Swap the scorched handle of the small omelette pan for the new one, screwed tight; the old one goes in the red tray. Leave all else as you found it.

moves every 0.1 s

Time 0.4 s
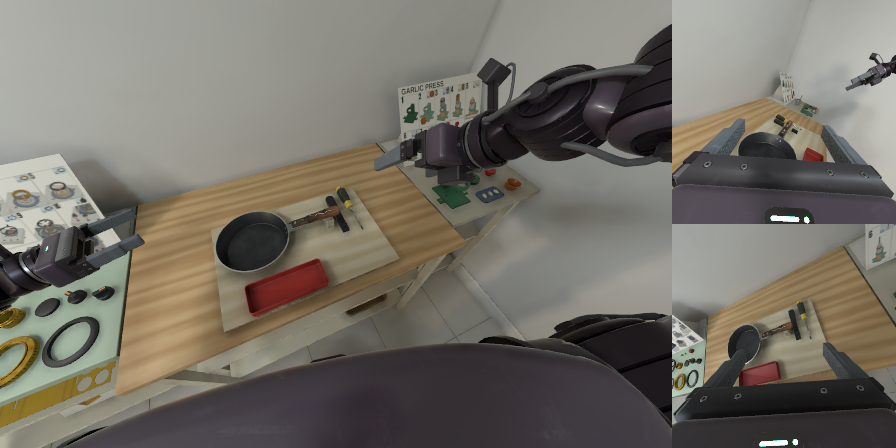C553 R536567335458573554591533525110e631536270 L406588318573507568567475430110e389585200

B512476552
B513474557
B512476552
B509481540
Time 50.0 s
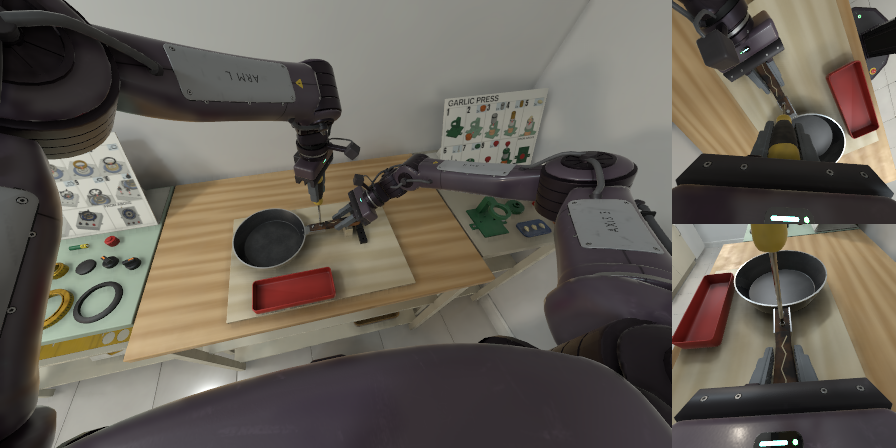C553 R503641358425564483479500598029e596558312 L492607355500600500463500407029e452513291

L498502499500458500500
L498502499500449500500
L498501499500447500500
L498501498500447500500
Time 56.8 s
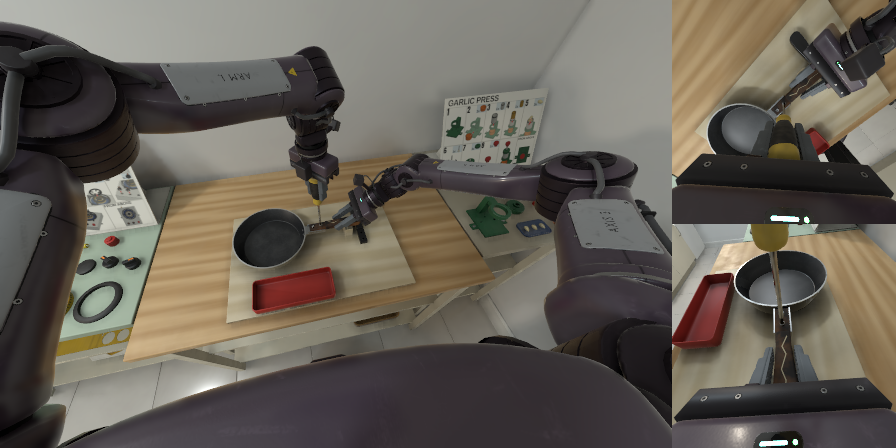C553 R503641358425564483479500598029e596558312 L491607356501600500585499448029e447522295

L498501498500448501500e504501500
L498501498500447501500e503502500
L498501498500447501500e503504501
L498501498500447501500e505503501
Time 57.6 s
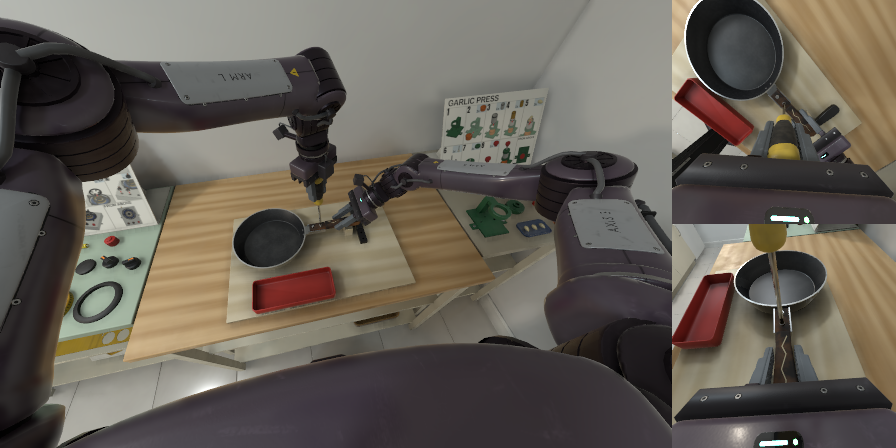C553 R503641358425564483479500598029e596558312 L491607355500600501551499586029e447521295

L499501498500448500500e506502501
L499501498500447500500e505503501
L499501498500447500500e506504502
L499501498500447500500e505502501
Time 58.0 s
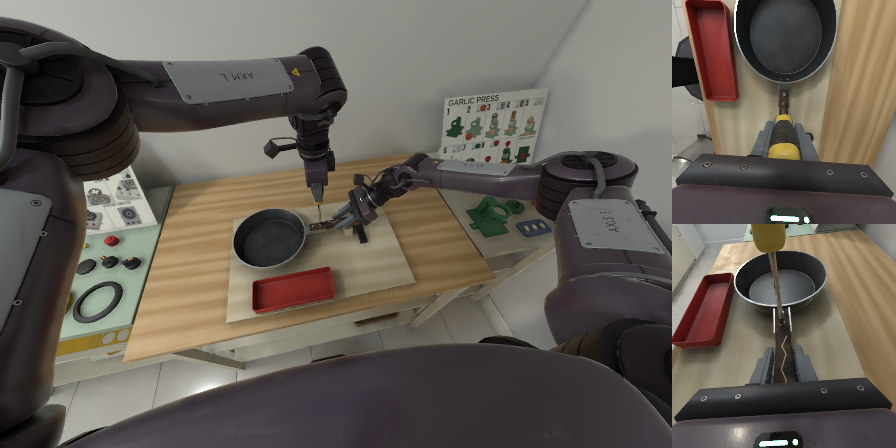C553 R503641358425564483479500598029e596558312 L492607355500600500475500597029e447521295

L499501498500447500500e506502501
L499501498500448500500e505504502
L499501499500448500500e506504502
L499501499500447500500e506503501
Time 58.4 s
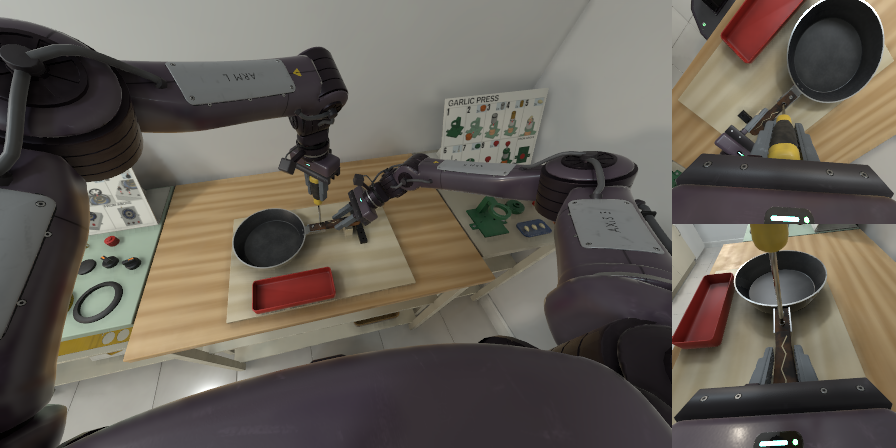C553 R503641358425564483479500598029e596558312 L492607355500600500419500559029e448521295

L499501498500447500500
L499501498500451500500e503505502
L498501499500469500500
L499501498
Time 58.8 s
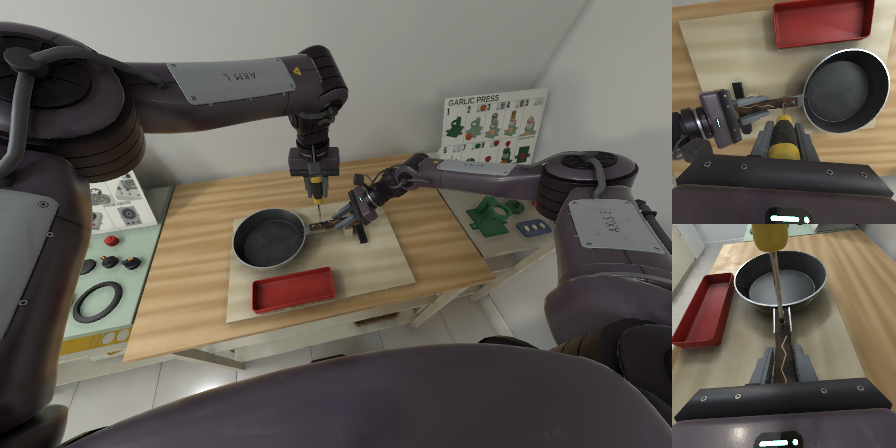C553 R503641358425564483478500598029e596558312 L492606355500600499400500496029e448522295

hold
hold
L499497498
L499494498500503500500
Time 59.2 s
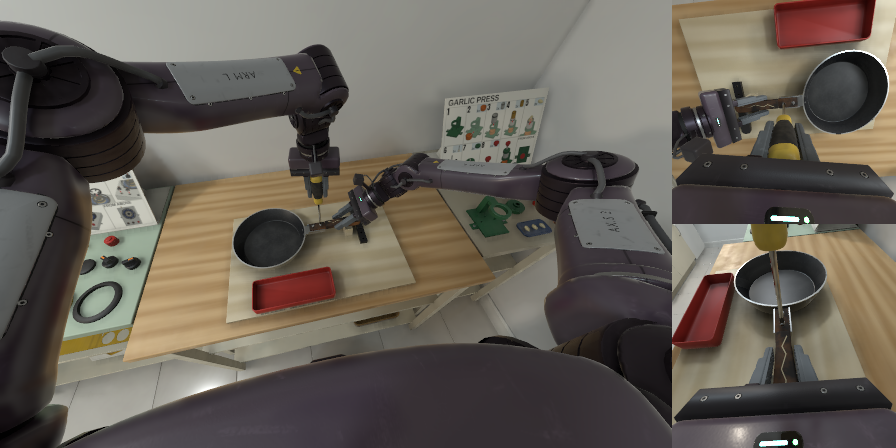C553 R503641358425564483478500598029e596558312 L492606355500600500400500497029e448522295

L499494498500521500500
L499498498500541500500e507491496
L499499498500550500500
L499499498500552500500
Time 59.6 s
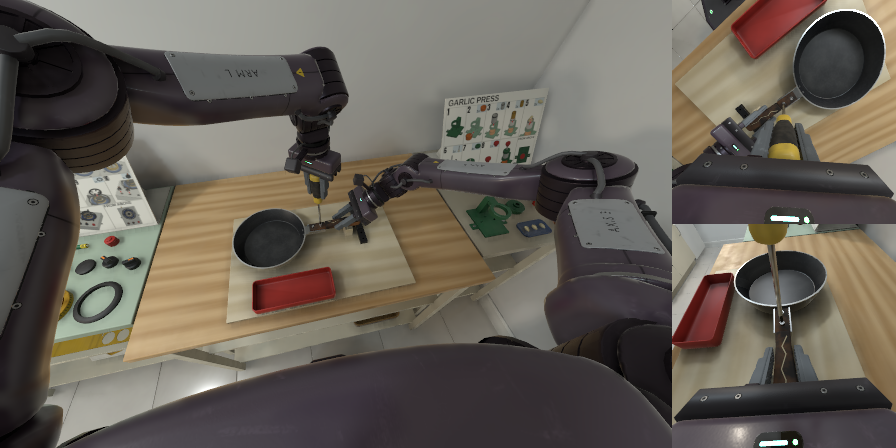C553 R503641358425564483478500598029e596558312 L492605355499600499416500555029e450518293

L499499498501552500500e508488494
L498499498501552500500e506491495
L498498498500552500500e503499499
L498499498500551500500e502503502
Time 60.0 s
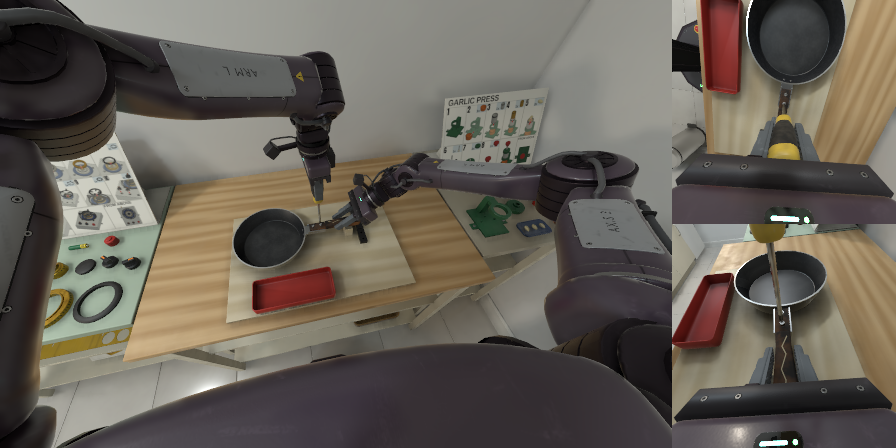C553 R503641358425564483479500598029e596558312 L491605355499600500471500596029e451513291

L499499499500551500500
L499499498500552500500e502502501
L499499498501552500500e500503502
L498500499500551500500e501504502
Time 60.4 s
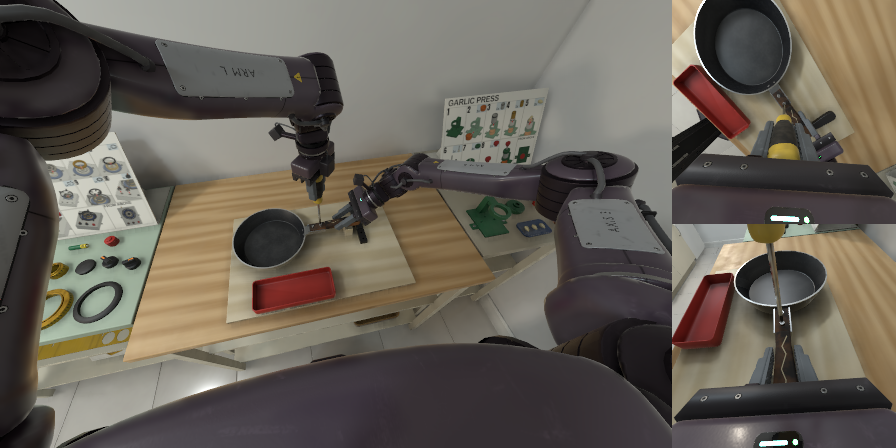C553 R503641358425564483478500598029e596558312 L491605355500600501547499588029e450513291

L499499499500552500500e502504502
L500499498500552500500e502502501
L499499498500552500500e503500500
L499499499500552500500e503502501
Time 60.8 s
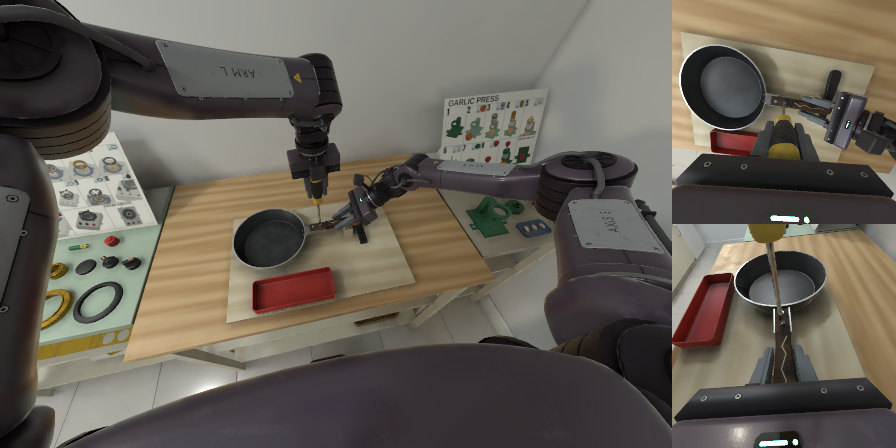C553 R503641358425564483478500598029e596558312 L491605355500600500598500518029e450513291

L499499499500552500500e502505502
L499499499500551500500e502503501
L499499499500551500500e503502500
L499499498500552500500e503503501
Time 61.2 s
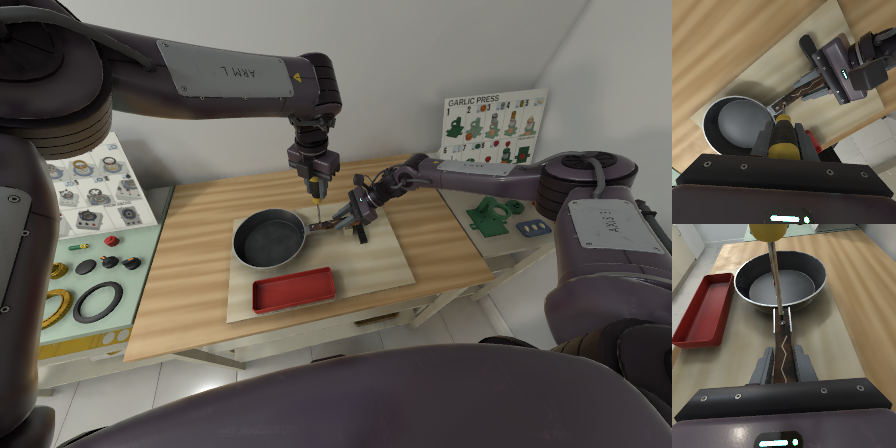C553 R503641358425564483478500598029e596558312 L491605355500600500582500443029e451513291

L499499498500552500500e503503501
L499499499500552500500e503503501
L500499499500552500500e503504502
L500499498500552500500e504503501
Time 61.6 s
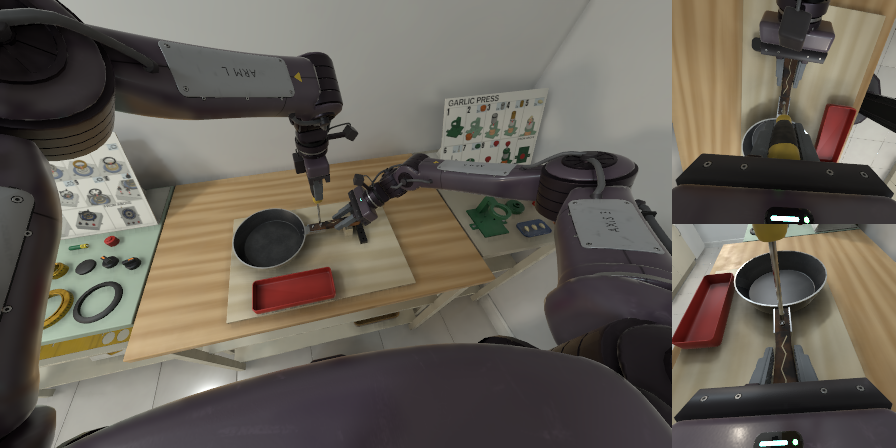C553 R503641358425564483478500598029e596558312 L491605355500600500517500402029e451513291

L499499498500552500500e504502501
L499500498500548500500e504503501
L499503499500530500500
L499505498500507500500
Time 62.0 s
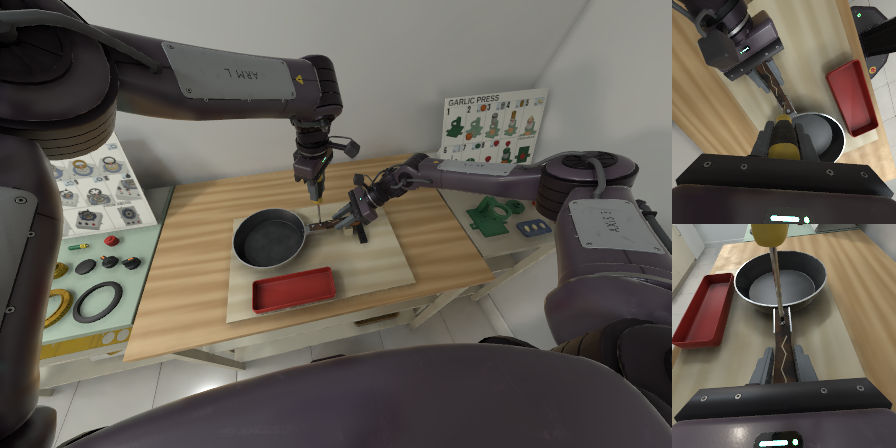C553 R503641358425564483479500598029e596558312 L492606355500600500463500407029e451513291

L499503499500480500500
L498502499500460500500
L498502499500451500500
L498501499500449500500
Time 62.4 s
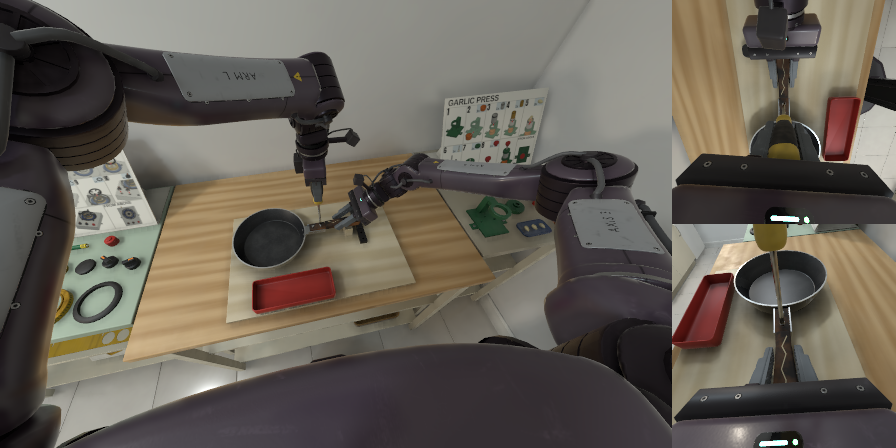C553 R503641358425564483479500598029e596558312 L492606356501600499520499402029e449517293

L498501498500449500500
L498501498501450500500
L498501498500450500500e500507503
L498501498500449500500
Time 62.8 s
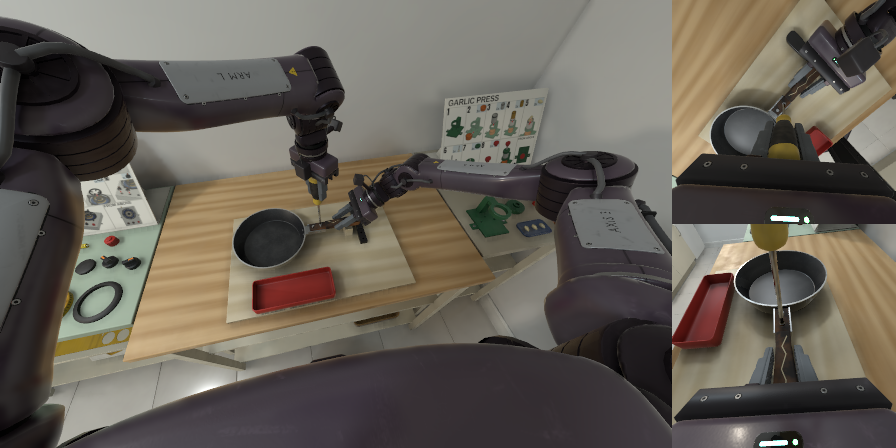C553 R503641358425564483479500598029e596558312 L491607355501600500582499443029e447521295

L498501498500449501500e503503501
L498501498500449500500e506500501
L498501498500450501500e505503501
L498501498500450501500e505504501
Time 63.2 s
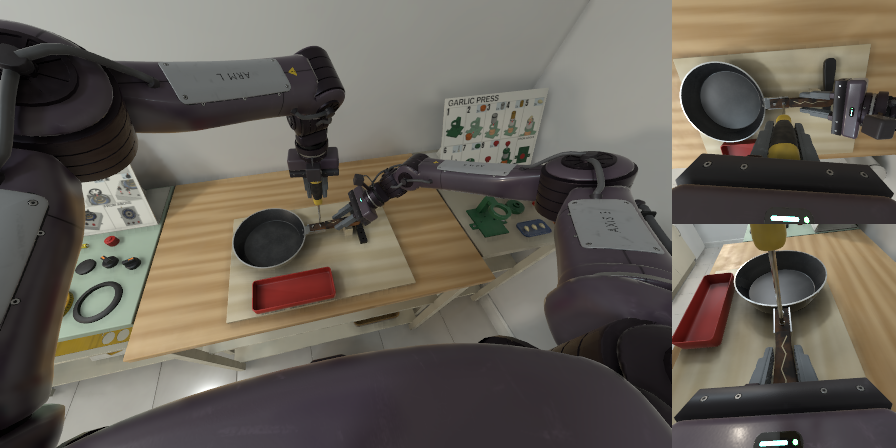C553 R503641358425564483479500598029e596558312 L491607355501600501600499506029e446521295

L498501498500449500500e505501501
L499501498500449500500e504500500
L499501498500450501500e506503501
L499501498500450501500e506503501
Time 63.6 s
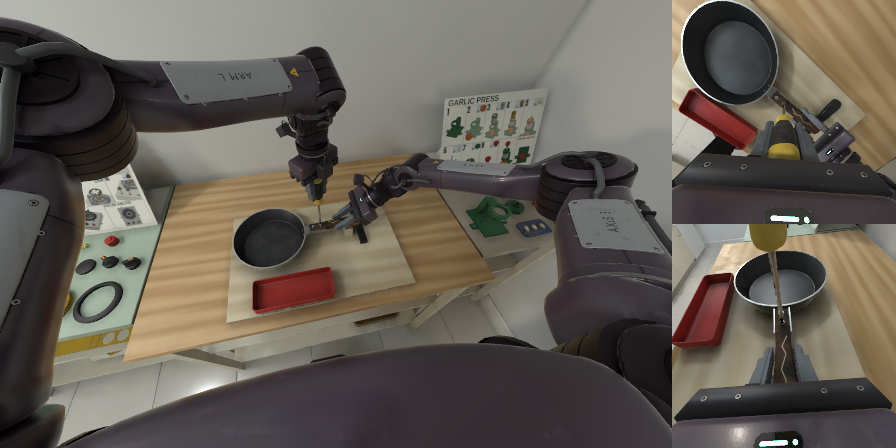C553 R503641358425564483479500598029e596558312 L491607355500600501561499579029e447521295

L499501498500450500500e505502501
L499501498500450500500e505503501
L499501498500450500500e505503501
L499501498500449500500e506502501
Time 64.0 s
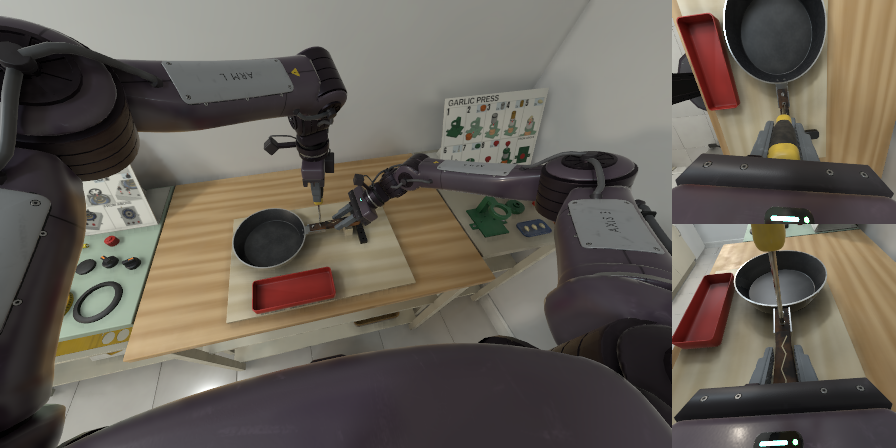C553 R503641358425564483479500598029e596558312 L491607355500600501489499599029e447521295

L499501498500449500500e506502501
L499501498500453500500
L499500498500471500500
hold
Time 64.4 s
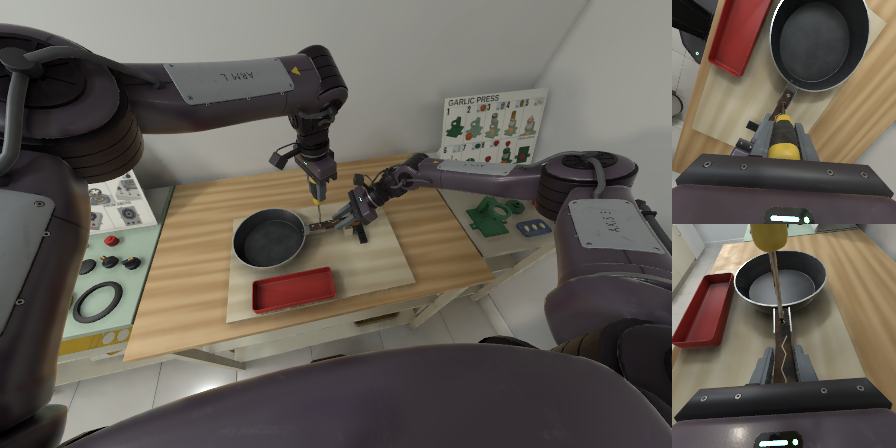C553 R503641358425564483478500598029e596558312 L491606355500600500439500580029e447522295

hold
hold
L499497498e507496499
L499494498500503500500e508492497
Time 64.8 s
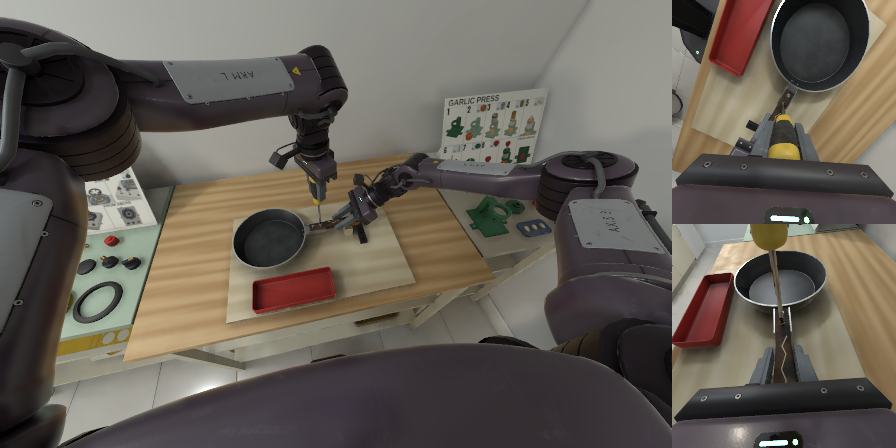C553 R503641358425564483478500598029e596558312 L491606355500600500440500580029e448521295

L498494498500521500500e506491496
L497497497500540500500e505491496
L497499498501548500500
L497500498501550500500
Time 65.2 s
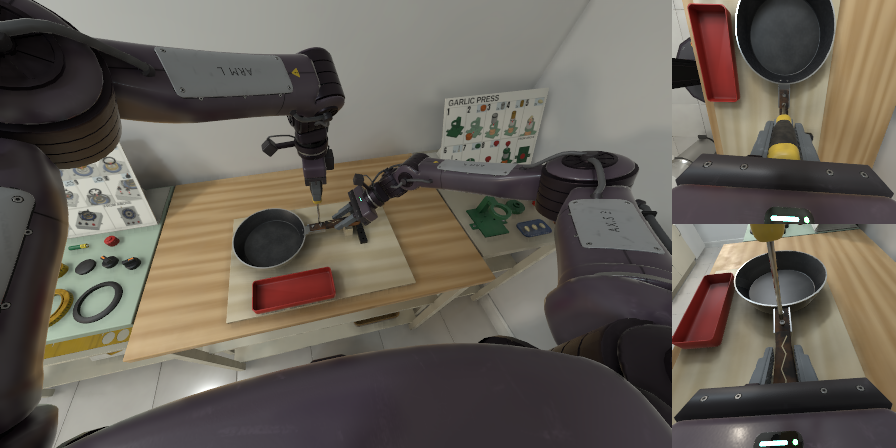C553 R503641358425564483478500598029e596558312 L491605355500600501485499599029e448516293

L496499498500549500500
L496499498500549500500
L496499498501550500500e502496498
L496499498501550500500e499501501
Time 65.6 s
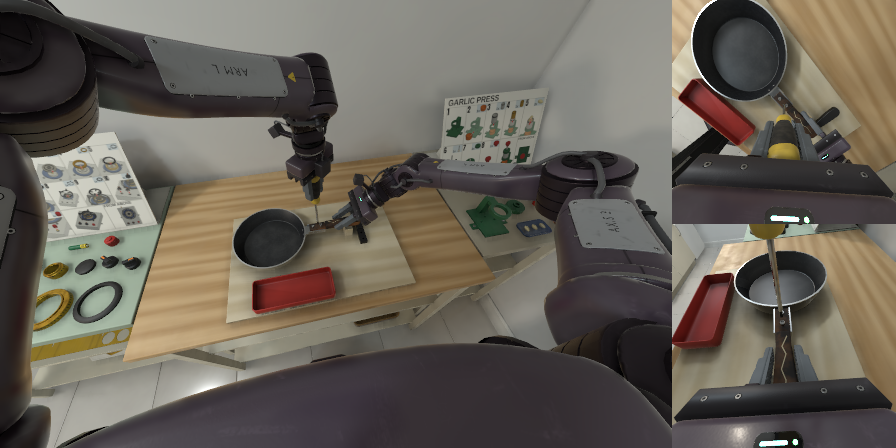C553 R503641358425564483478500598029e596558312 L489605355500600501565499576029e449512291

L496500498500549500500e500503502
L497500498500549500500e502501501
L497500498500550500500e502501500
L496499498500550500500e501502501
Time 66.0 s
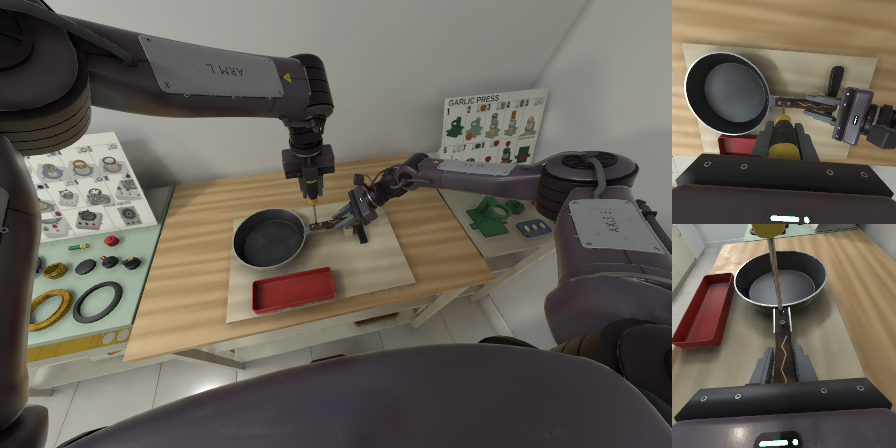C553 R503641358425564483478500598029e596558312 L488605355500600501598500520029e448511290

L497499498500550500500e500503502
L497499498500550500500e500503502
L497500498500549500500e502502501
L497500498500549500500e502501500
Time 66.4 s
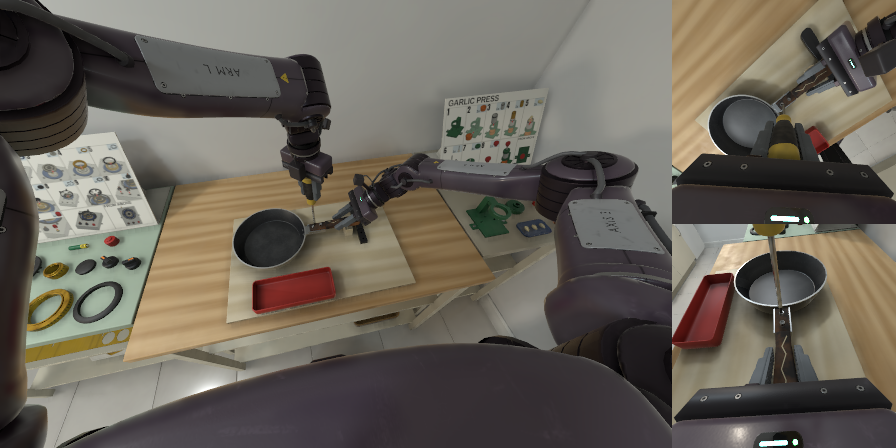C553 R503641358425564483478500598029e596558312 L487606354501600500579500439029e447511290

L497500498500550500500e502502501
L497499498500550500500e501503502
L497499498500550500500e501503502
L497500498500550500500e501503501
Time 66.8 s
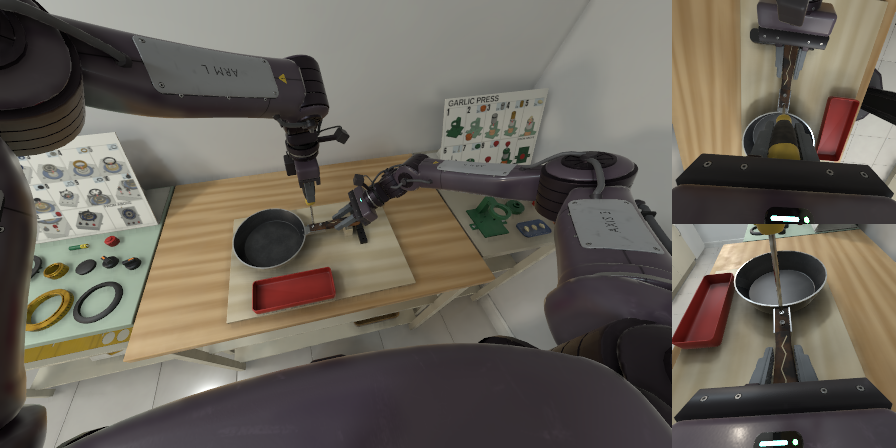C553 R503641358425564483478500598029e596558312 L486606354500600500515500401029e447511290

L497500498500550500500e502503501
L497500498500546500500e502502501
L498502499500529500500
L498505499500507500500
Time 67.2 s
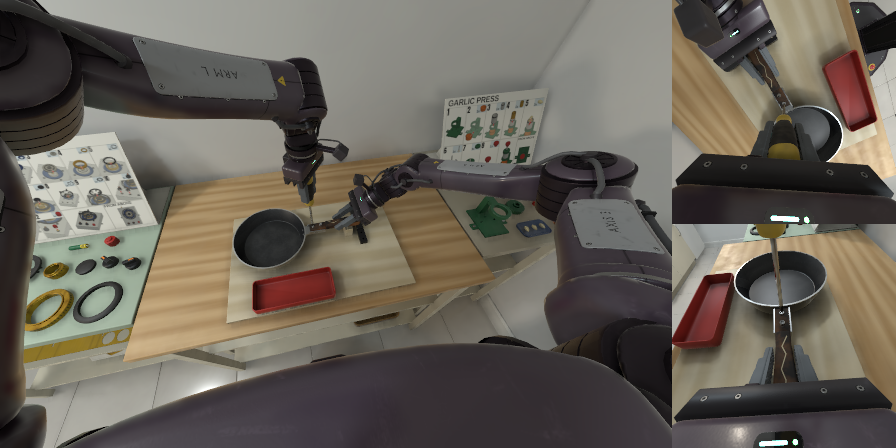C553 R503641358425564483478500598029e596558312 L486607354500600499462499407029e447511290

L499504498500479500500
L498502498500458500500
L498502499500449500500
L498502499500447500500
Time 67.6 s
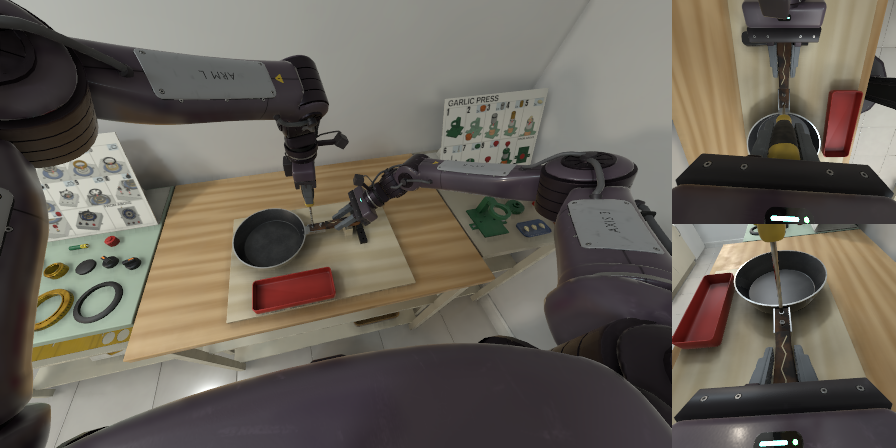C553 R503641358425564483479500598029e596558312 L486607354501600499523499403029e444515292

L498501498500447500500
L498501498500448500500
L498501498500448500500e498512505
L498501498500447500500e501505502
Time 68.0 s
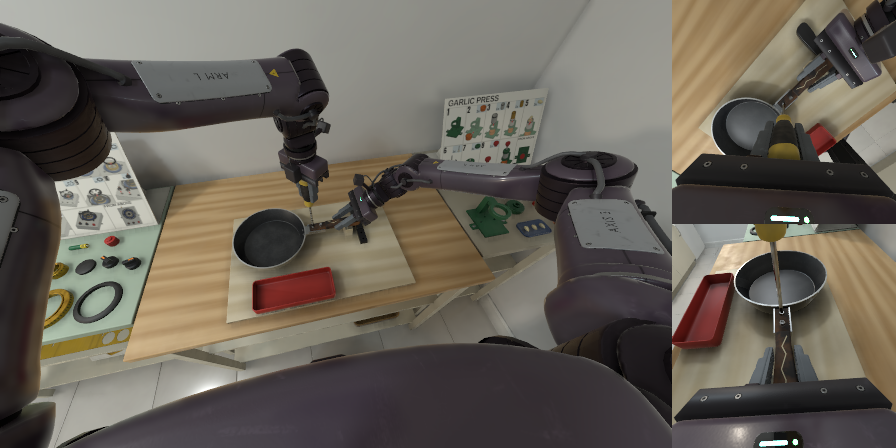C553 R503641358425564483479500598029e596558312 L486607354502600500585499447029e441520294

L498501498500447501500
L499501498500448501500e503504502
L498501498500447500500e504500501
L498501498500447500500e504500500
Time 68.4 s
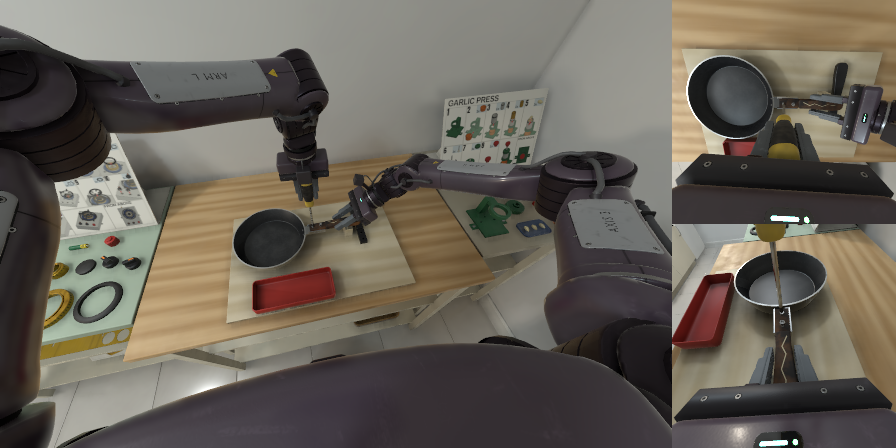C553 R503641358425564483479500598029e596558312 L485607354501600501597499524029e440520294

L499501498500448501500e504503501
L499501498500448501500e505503502
L499501498500447501500e505502501
L499501498500448500500e505501501
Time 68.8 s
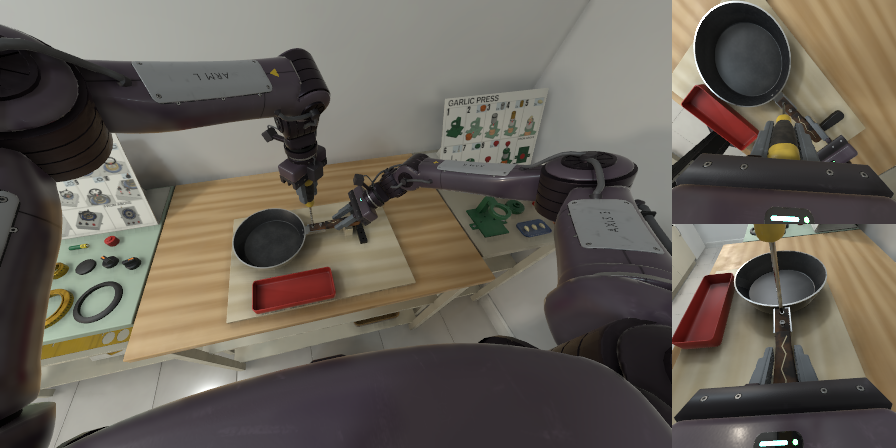C553 R503641358425564483478500598029e596558312 L486607354500600501559499581029e441521294

L499501498500448500500e505501501
L499501498500448500500e506501501
L499501498500448501500e506504502
L499501498500448501500e506504502
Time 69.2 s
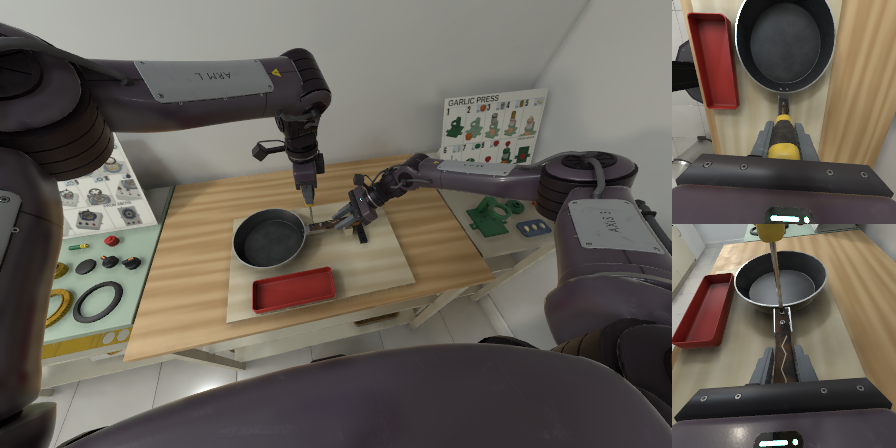C553 R503641358425564483479500598029e596558312 L486607354500600501475499597029e441520294

L499501498500448500500e506501501
L499501498500447500500e506501501
L499501498500447500500e505504503
L499501499500448500500e505503502
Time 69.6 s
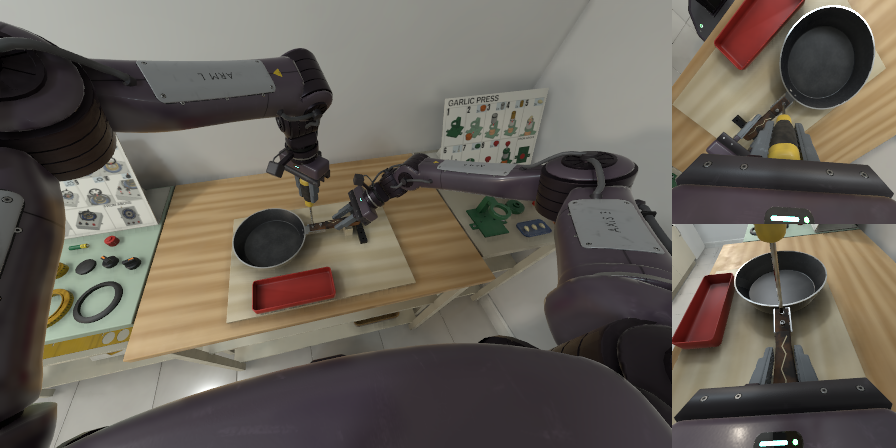C553 R503641358425564483479500598029e596558312 L486607354500600500419500558029e442520295

L499501499500448500500e505504502
L499501499500451500500
L499501499500470500500
L498501498500489500500
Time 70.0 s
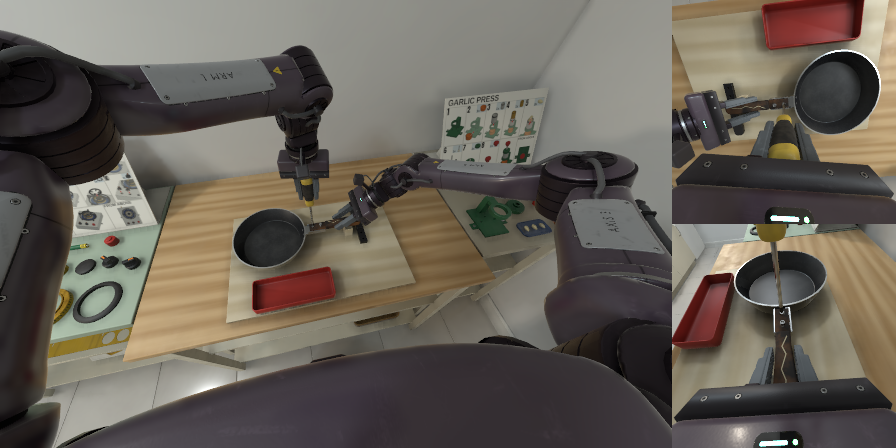C553 R503641358425564483479500598029e596558312 L486607354500600499400500496029e442522295

hold
L499501498
hold
L499497498
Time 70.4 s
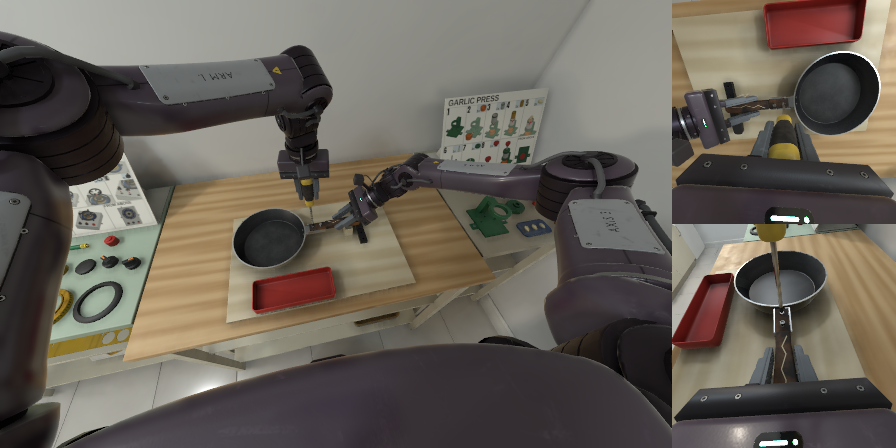C553 R503641358425564483479500598029e596558312 L486607354500600499400500495029e441522295

L499494498500504500500
L499494498500522500500e507491497
L499497498501542500500e509487496
L499499498501551500500
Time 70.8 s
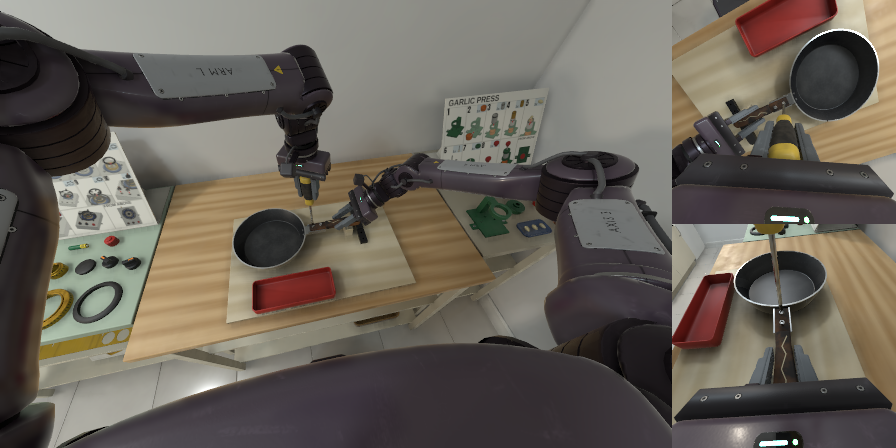C553 R503641358425564483479500598029e596558312 L486606354500600500404500528029e443518293

L499499498500551500500
L499499498500551500500
L499499498500552500500e510488494
L498499498501552500500
